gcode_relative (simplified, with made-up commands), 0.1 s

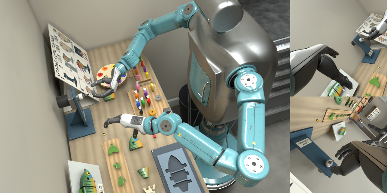R 598 -101 207, 99 -7 -8, 6 99 -12, 35, tips 15 21 125, 24 71 126, 6 72 126. L 535 186 264, 45 -25 -86, -74 43 -51, 96, tips 15 12 123, 21 -106 124, 4 -106 125. Base. Camera 550 783 1182, -13 -61 -78, -95 29 -8

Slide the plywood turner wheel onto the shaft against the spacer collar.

T1 G91 G1 X-4.7 Y-11.3 Z5.2 A2.9 B5.5 C-4.6 S35.9
